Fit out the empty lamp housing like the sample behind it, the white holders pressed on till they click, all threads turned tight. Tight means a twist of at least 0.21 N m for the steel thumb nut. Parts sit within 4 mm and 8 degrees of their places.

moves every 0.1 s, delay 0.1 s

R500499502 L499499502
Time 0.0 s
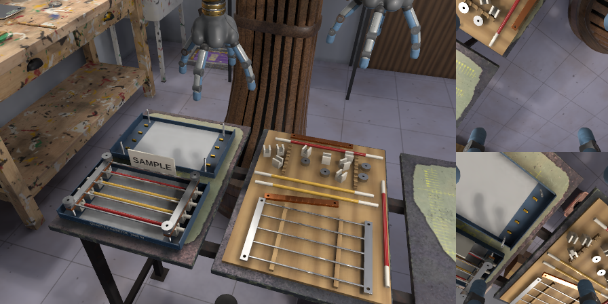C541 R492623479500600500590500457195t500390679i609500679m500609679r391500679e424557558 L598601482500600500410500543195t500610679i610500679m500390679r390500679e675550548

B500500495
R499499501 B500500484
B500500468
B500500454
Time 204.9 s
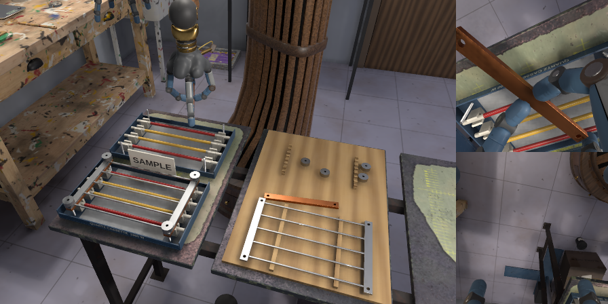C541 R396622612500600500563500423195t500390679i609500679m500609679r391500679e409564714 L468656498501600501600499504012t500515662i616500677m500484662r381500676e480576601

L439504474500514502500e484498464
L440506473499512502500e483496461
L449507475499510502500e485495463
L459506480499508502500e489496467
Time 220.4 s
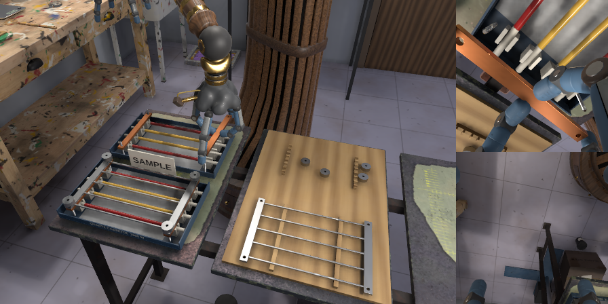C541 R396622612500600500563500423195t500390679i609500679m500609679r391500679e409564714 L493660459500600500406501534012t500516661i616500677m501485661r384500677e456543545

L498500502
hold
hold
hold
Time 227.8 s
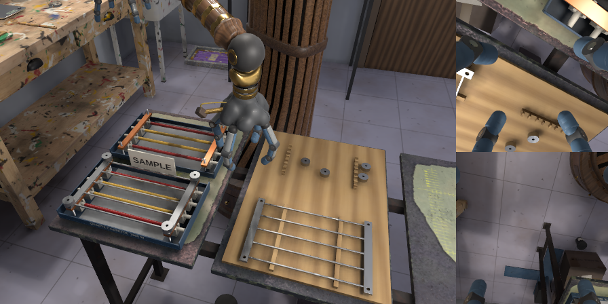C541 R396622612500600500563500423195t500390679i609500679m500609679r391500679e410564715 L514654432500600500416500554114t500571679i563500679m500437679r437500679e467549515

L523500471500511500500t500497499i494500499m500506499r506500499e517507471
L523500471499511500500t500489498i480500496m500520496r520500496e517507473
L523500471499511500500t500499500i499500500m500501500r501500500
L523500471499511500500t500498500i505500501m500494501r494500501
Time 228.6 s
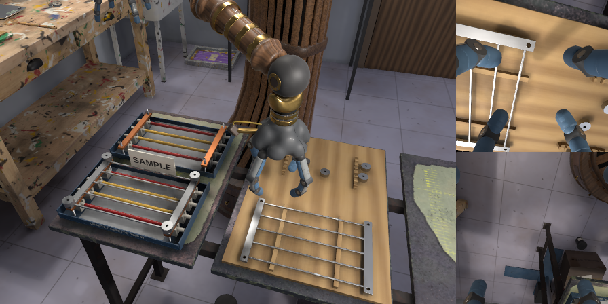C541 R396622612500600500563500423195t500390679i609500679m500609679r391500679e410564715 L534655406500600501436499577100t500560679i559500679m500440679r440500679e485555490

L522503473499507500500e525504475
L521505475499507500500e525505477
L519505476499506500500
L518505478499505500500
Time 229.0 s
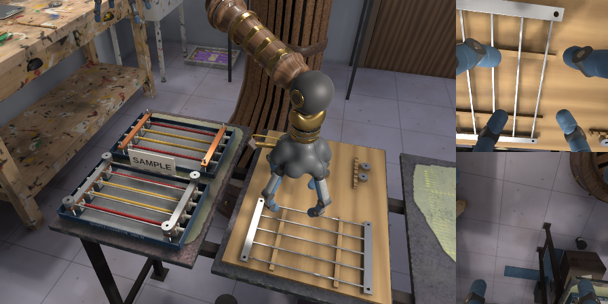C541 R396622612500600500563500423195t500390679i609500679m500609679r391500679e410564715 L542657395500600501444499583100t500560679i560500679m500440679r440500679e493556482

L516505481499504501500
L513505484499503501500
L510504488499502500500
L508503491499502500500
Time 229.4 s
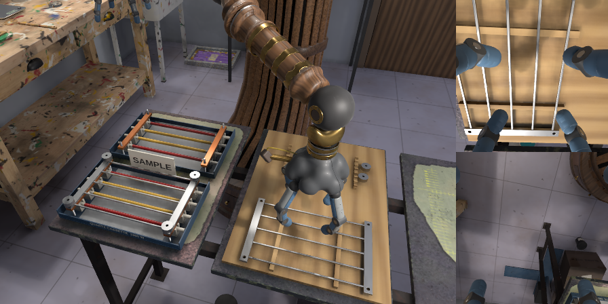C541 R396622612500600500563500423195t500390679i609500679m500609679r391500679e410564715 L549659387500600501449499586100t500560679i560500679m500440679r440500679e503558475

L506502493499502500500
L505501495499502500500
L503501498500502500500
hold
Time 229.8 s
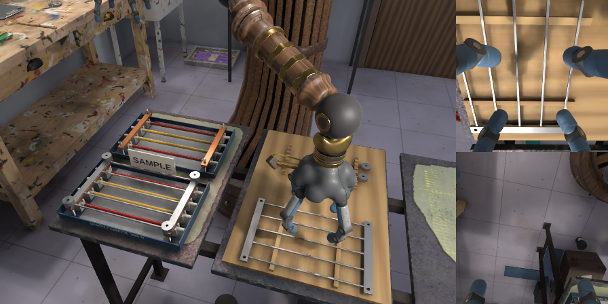C541 R396622612500600500563500423195t500390679i609500679m500609679r391500679e410564715 L551661383500600500452500588100t500560679i560500679m500440679r440500679e507559472

hold
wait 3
L500499501
hold
L500499501
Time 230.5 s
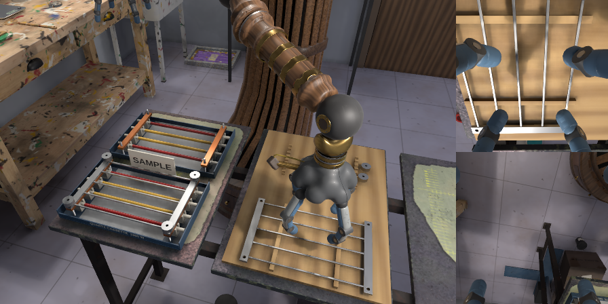C541 R396622612500600500563500423195t500390679i609500679m500609679r391500679e410564715 L551661383500600500453500588100t500560679i560500679m500440679r440500679e508559472

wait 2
L500501501t500495500i495500500m500505500r505500500
L500504501e502499498
L500508501t500495500i495500500m500505500
L501512500499499500500t500495500i495500500m500505500r505500500
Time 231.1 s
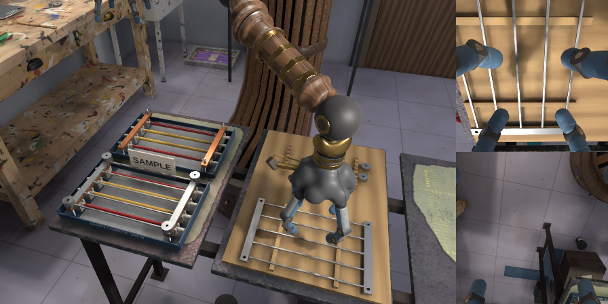C541 R396622612500600500563500423195t500390679i609500679m500609679r391500679e410564715 L551662383500600500452500588092t500556679i556500679m500444679r444500679e508559472

L501518501t500496500i496500500m500505500r505500500
L501521501t500497499i496500499m500504499r504500499
L501519500t500491497i488500497m500512497r512500497
L501515500t500499500i499500500m500501500r501500500
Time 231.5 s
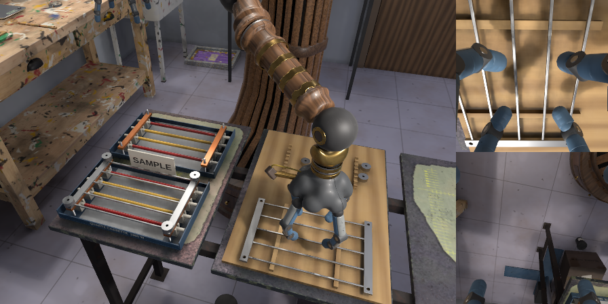C541 R396622612500600500563500423195t500390679i609500679m500609679r391500679e410564715 L551669383500600500452500588083t500551679i551500679m500449679r449500678e511563472

L500510501t500502501m500498501
L501506501r495500502
L501502501
L501501501
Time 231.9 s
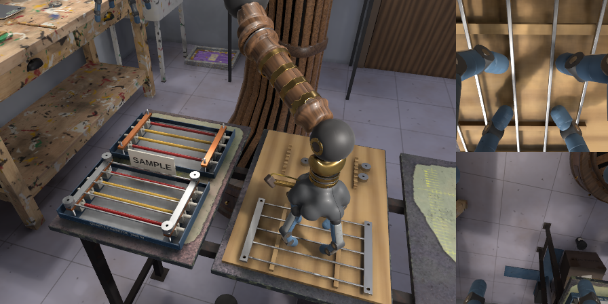C541 R396622612500600500563500423195t500390679i609500679m500609679r391500679e410564715 L551675383500600500452500588080t500550679i550500678m500450678r450500679e513565472

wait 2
Lt500498500i498500500m500502500r502500500
Lt500495500i496500500m500504500r504500500
hold
Lt500495500i496500500m500504500r504500500
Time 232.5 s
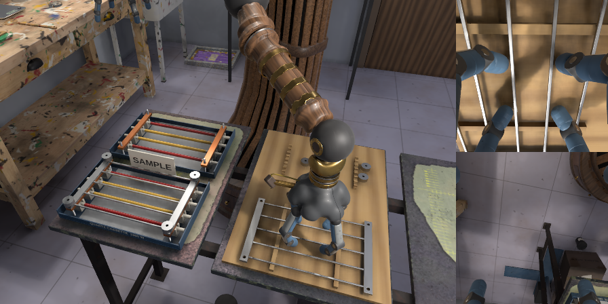C541 R396622612500600500563500423195t500390679i609500679m500609679r391500679e410564715 L551675383500600500452500588077t500549679i548500678m500451679r451500679e513565472

Lt500495500i496500500m500504500r504500500
Lt500495500m500504500r504500500
Lt500501500i501500500m500499500r504500500
Lt500497499i496500499m500504499r504500499
Lt500490496i486500495m500515495r513500495
Lt500483494i476500491m500524491r522500491
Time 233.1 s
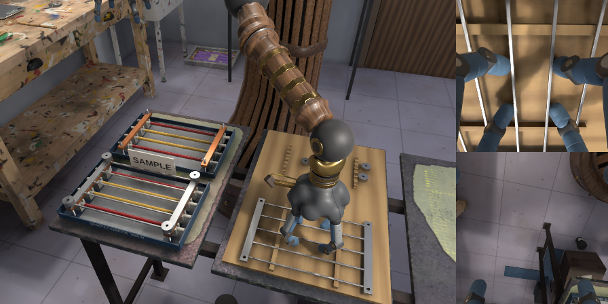C541 R396622612500600500563500423195t500390679i609500679m500609679r391500679e410564715 L551675383500600500452500588071t500545679i545500679m500454679r456500679e513565472

Lt500481493i475501490m499526490r524499490
Li478504491m496522491r521496491
Li480508492m492519493r518493493
Li480511492r517491493
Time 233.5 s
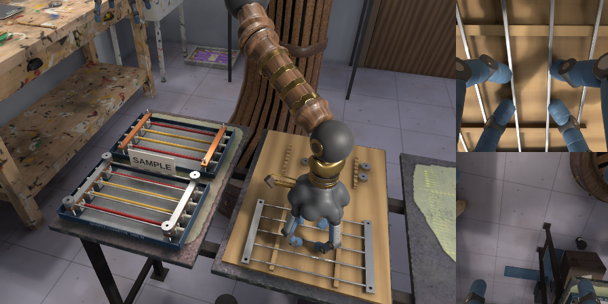C541 R396622612500600500563500423195t500390679i609500679m500609679r391500679e410564715 L551675383500600500452500588058t500540678i539494677m505462677r463505676e513565472

hold
Li480513492m490518492r518490493
L501495501i480514492r518489493
L501489501t500485494i480515491m489518492r518488493e496493498
L500477500e491488498
L499468501t500484493i480516490m488518492r518487492e487485500
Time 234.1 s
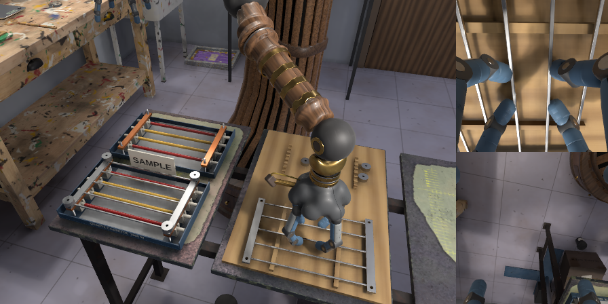C541 R396622612500600500563500423195t500390679i609500679m500609679r391500679e410564715 L551674383500600500452500588058t500540678i539495677m505462677r463504677e512564472

L497464509e480485504
L494464517t500485494i480518491m487518492r518486492
L489474531
L484483544e461496530
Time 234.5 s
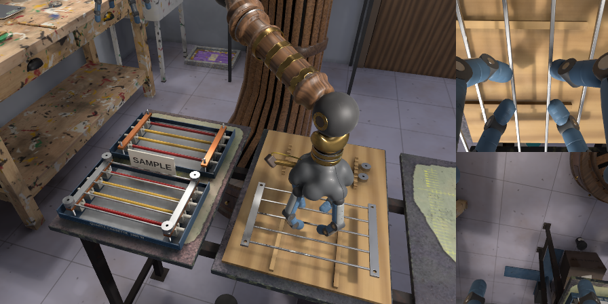C541 R396622612500600500563500423195t500390679i609500679m500609679r391500679e410564715 L550660386500600500452500588058t500540678i539496677m505462677r462504677e503558475

L478492559t501484493i480518490m485518491r518485491e455499542
L474496568e453501552
L472499571501501500500e456501557
L470499569t501484493m484518491r518484491e461499558
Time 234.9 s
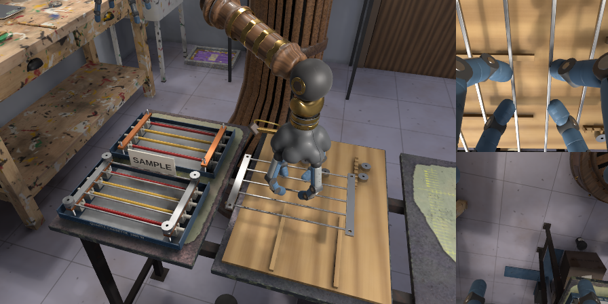C541 R396622612500600501563500423195t500390679i609500679m500609679r391500679e410564715 L540656410500600499452501588059t500540678i539496677m505462677r462503677e483557493

L469499565e466496558
L469499561t501484493m483519491r519483491e470494558
L467500556e475492556
L466500552e479490554
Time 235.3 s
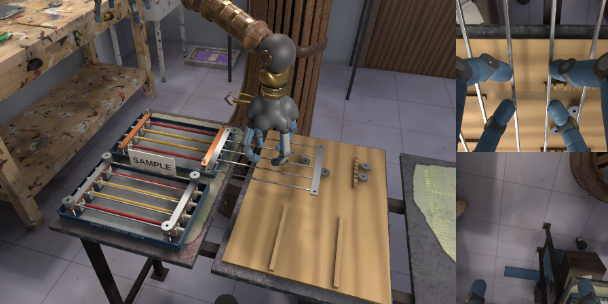C541 R396622612500600500563500423195t500390679i609500679m500609679r391500679e410564715 L527655438500600499453501588059t500540678i539496677m504461677r462503677e467555519

L464499546e482487551
L463499541e485485548
L461499535e489486544
L460499531e492486541
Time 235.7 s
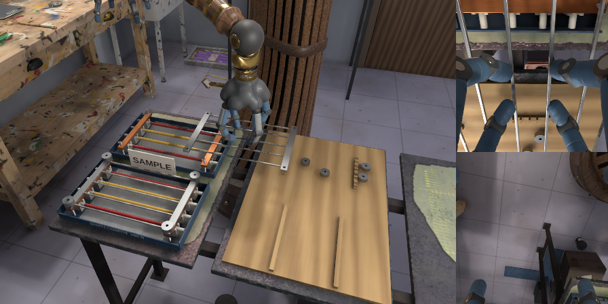C541 R396623612500600500563500423195t500390679i609500679m500609679r391500679e409564715 L510655458500600499452501588059t500540678i539496677m504461677r462503677e459550542

L459499526e494486536
L457499522e495484531
L456499517e496484525
L454499513
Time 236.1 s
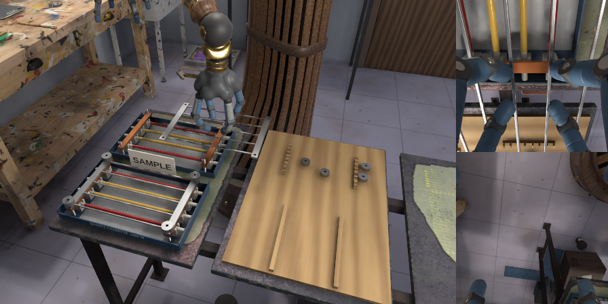C541 R396622612500600500563500423195t500390679i609500679m500609679r391500679e409564714 L492656470500600500452500588059t500540678i539496677m504461677r462503677e456544559

L454501510
L454502508
L461503506
L468503504
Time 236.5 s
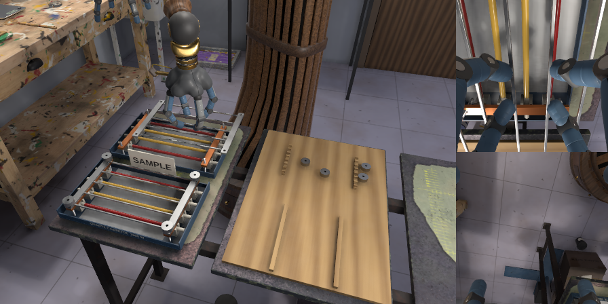C541 R396622612500600500563500423195t500390679i609500679m500609679r391500679e409564714 L471657475500600500452500588059t500540678i539496677m504461677r462503677e455540567

L479503502e500499500
L488502501t501484493i479518490m482519491r518483492e500500500
L496501501t501484493e500500499
L500499501t501484493
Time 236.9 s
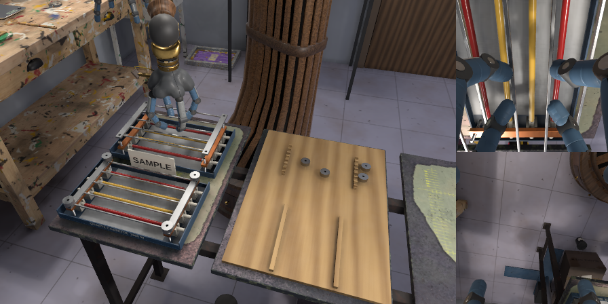C541 R396622612500600500563500423195t500390679i609500679m500609679r391500679e409564714 L460659476500600500452500588059t500540678i539496677m504461677r462503677e455540568

L501498500t501484493r519483491
Lt501484493
Lt501484493
Lt501484493
Lt502484493
L502498499t502484493
Lt502484493
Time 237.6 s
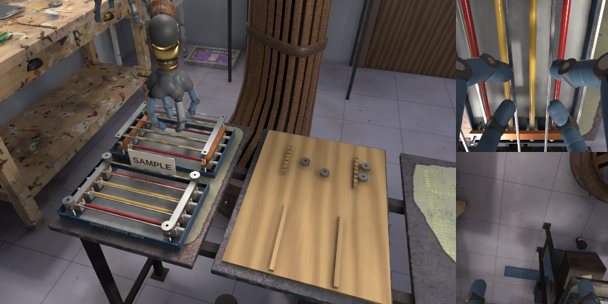C541 R396622612500600500563500423195t500390679i609500679m500609679r391500679e409564714 L460659476500600500452500588059t500540678i539496677m504461677r462503677e455540568

Lt502484493
L502499500t502484493
Lt502484493
L502499500t502484493
L501501501499501500500t502484493
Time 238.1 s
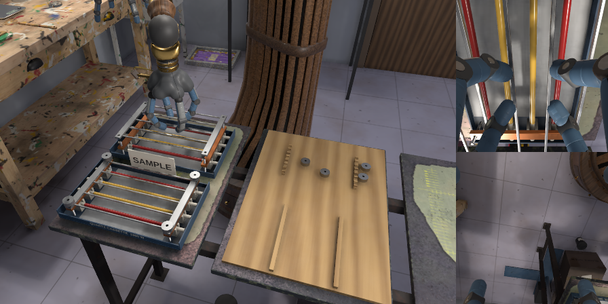C541 R396622612500600500563500423195t500390679i609500679m500609679r391500679e409564714 L460659476500600500452500588059t500540678i539496677m504461677r462503677e455540568

L501504502499502500500t502484493
L501507502t502484493
L501508501499501500500t502484493
L501506500t502484493
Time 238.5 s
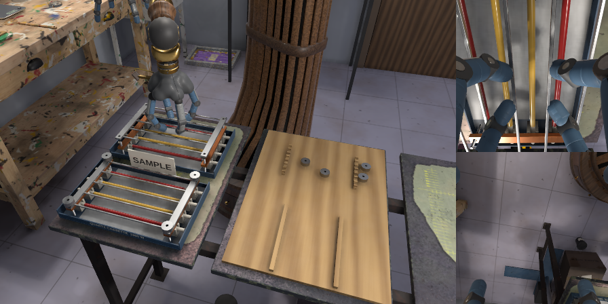C541 R396622612500600500563500423195t500390679i609500679m500609679r391500679e409564714 L460661477500600500454500589059t500540678i539496677m504461677r462503677e456542569

L501503500t502484493
L502501500t502484493
L502501500t502484493
L502502500t502484493
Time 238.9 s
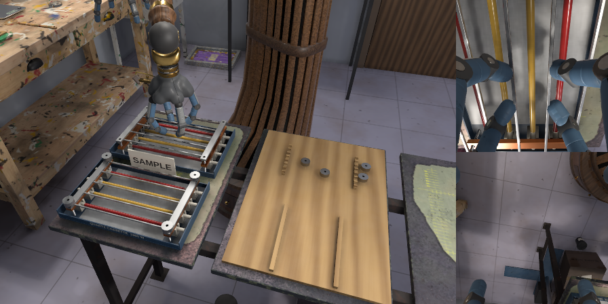C541 R396622612500600500563500423195t500390679i609500679m500609679r391500679e409564714 L460664477500600499455501589059t500540678i539496677m504461677r462503677e456543569

L501504500t502484493
L501505500t502484493
L501505500t502484493
L502504500t502484493
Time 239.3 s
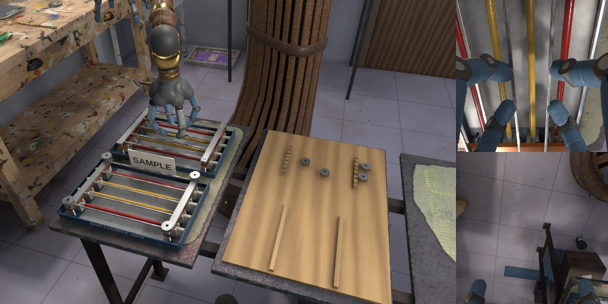C541 R396622612500600500563500423195t500390679i609500679m500609679r391500679e409564714 L460666477500600499454501589059t500540678i539496677m504461677r462503677e457545568

L502503500t502484493
Lt502484493
L501500500t502484493
Lt502484493
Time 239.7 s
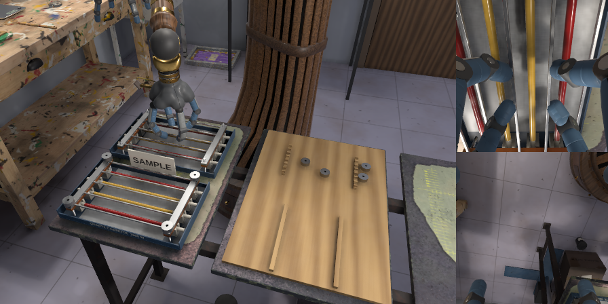C541 R396622612500600500563500423195t500390679i609500679m500609679r391500679e409564714 L460668477500600499454501589059t500540678i539496677m504461677r462503677e457546568

Lt502484493
Lt502484493
Lt502484493
L502500500t501492497i489506496m494511496r510495496
L502501500t500501500i499500500m500501500r501500500
Li501500500m500499500r499500500
L501500500t500501500i502501500m499498500r498499500
L501497500t500502500i502502500m498498500r497498500
L501494500t500503500i502502500m498497500r497498500e498494498
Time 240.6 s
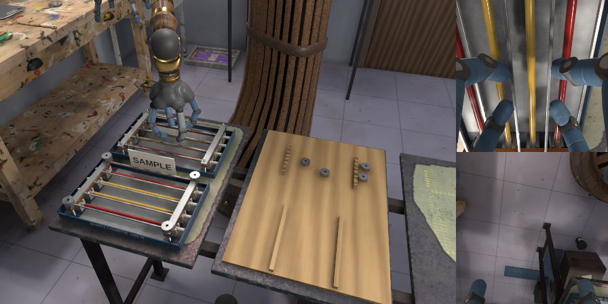C541 R396622612500600500563500423195t500390679i609500679m500609679r391500679e409564714 L460668477500600499455501589063t500542678i541494677m505459677r460504677e457547568

L501489500t500508500i508503500m497491500r491497501
L502483500t500508500i509504501m497491501r491497501
L504479500501498500500t500495501i496504502m497504502r503498502
L509478498501496500500t500490501i490503501m498510501r510499501
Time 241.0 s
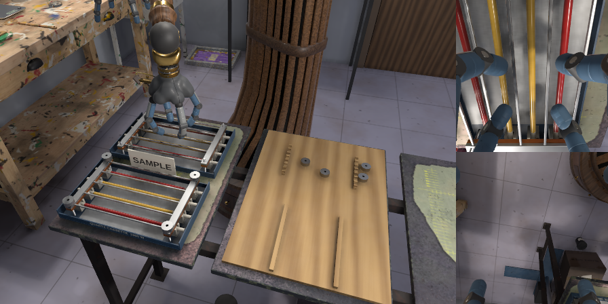C541 R396622612500600500563500423195t500390679i609500679m500609679r391500679e409564714 L460663477500600499454501589079t500550678i549498678m502451678r452501678e456543569

L517481494500494500500t500489500i488501500m499512500r511499500
L527488492500492500500t500489500i488500500m499512500r512500500
L538494489500489500500t500497499i495500498m500504498r505500498e498497483
L549497485500486500500t500488495i482500492m500518492r518500492e498499475
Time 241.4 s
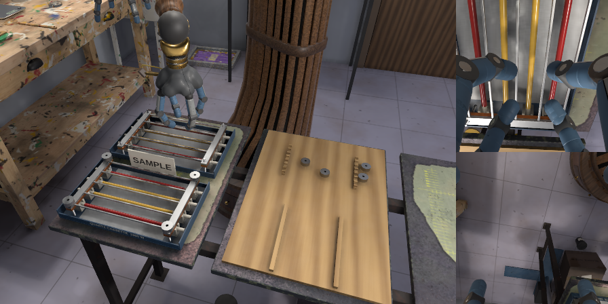C541 R396622612500600500563500423195t500390679i609500679m500609679r391500679e409564714 L469656474500600499445501584050t500535679i535500679m500465679r465500679e455539568

L557499482500482500500t500496500i496500500m500504500r504500500e499502469
L561500481500479500500t500499502m500500503r499500503
L563499481501476500500t500501503m500496504r496500504
L563499482501474500500t500492497i489500495m500511495r511500495
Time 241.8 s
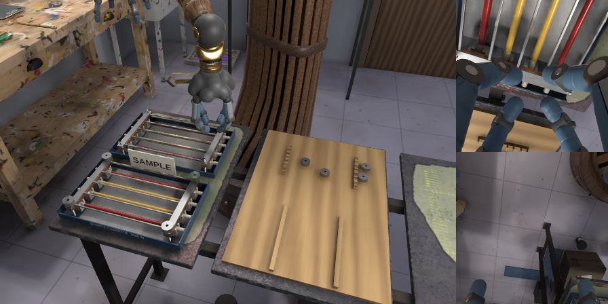C541 R396622612500600500563500423195t500390679i609500679m500609679r391500679e409564714 L497656466500600500420500561041t500531679i530500679m500470679r470500679e455540550

L563500481500473500500t500499500i500500501m500501500r500499500e507503451
L563500481500473500500i503500501m500497501r497500501e510503448
L563500481500474500500m500494503e514506447
L564502481500476500500e517507447
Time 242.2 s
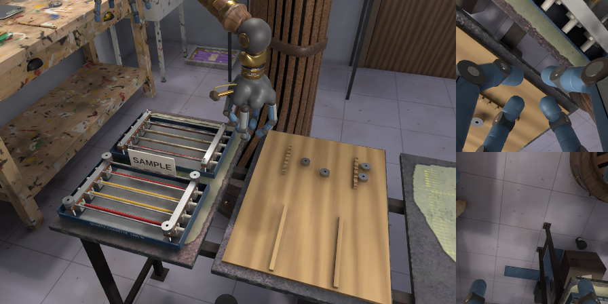C541 R396622612500600500563500423195t500390679i609500679m500609679r391500679e409564715 L520656459499600500404499529038t500529679i528500678m500472678r472500678e458541533

L562504482500478499500e522509447
L559506483500481499500e525511451
L552507485500485500500
L542507487500488500500
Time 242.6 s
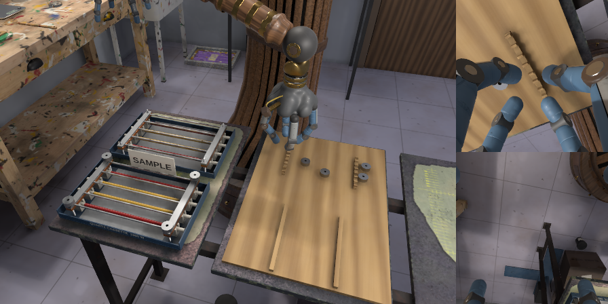C541 R396622612500600500563500423195t500390679i609500679m500609679r391500679e410564715 L547658451500600500400500497040t500530679i530500679m500471679r470500678e468545509

L531507491499491499500
L521505495499493499500
L511502497500495500500
L504501499
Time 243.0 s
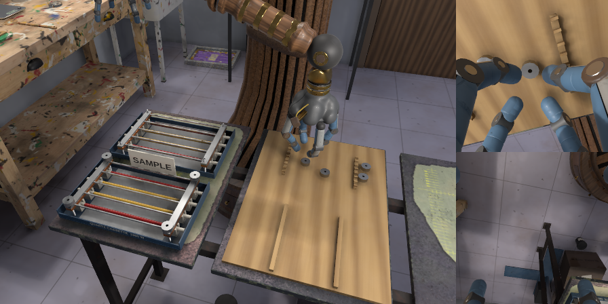C541 R396622612500600500563500423195t500390679i609500679m500609679r391500679e410564715 L559661448500600500401500483040t500530679i530500679m500471679r470500678e477550497

hold
L501500500
hold
L501501500
L501503500499499500500
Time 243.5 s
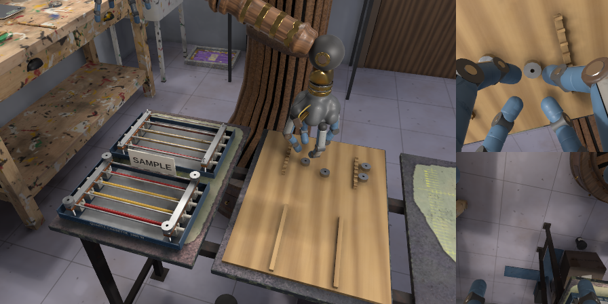C541 R396622612500600500563500423195t500390679i609500679m500609679r391500679e410564715 L559661448500600500401500483040t500530679i530500679m500471679r470500678e477550497

L500507501499498500500
L500511501
L501515500500499500500
L502519500
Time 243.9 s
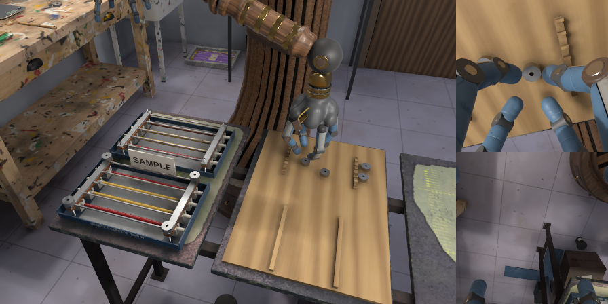C541 R396622612500600500563500423195t500390679i609500679m500609679r391500679e410564715 L558664448500600500402500481040t500530679i530500679m500471679r470500678e478551497

L501520500e504509499
L501517500
L501512500
L501508501
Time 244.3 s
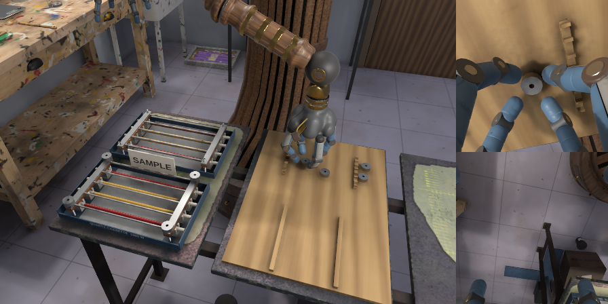C541 R396622612500600500563500423195t500390679i609500679m500609679r391500679e409565715 L558672448500600500402500481040t500530679i530500679m500471679r470500678e480555497

L501505501t500495500i496500500m500505500r504500500
L501503500
Lt500495500i495500500m500506500r504500500
L501501500t500495500i495500500m500506500r504500500
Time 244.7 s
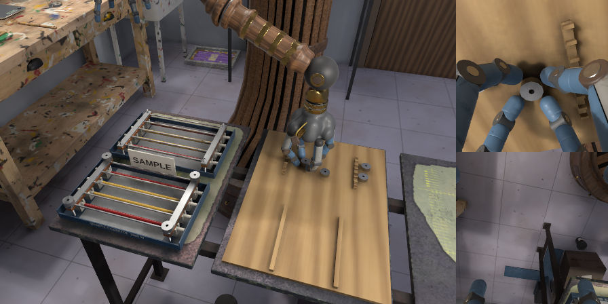C541 R396622612500600500563500423195t500390679i609500679m500609679r391500679e409564715 L559675448500600500402500481032t500526679i527500679m500474679r473500679e480557497

Lt500495500i495500500m500506500r504500500
Lt500495500i495500500m500506500r505500500
Lt500500499i495500500m500501500r505500500
Lt500500499i499500500r505500500
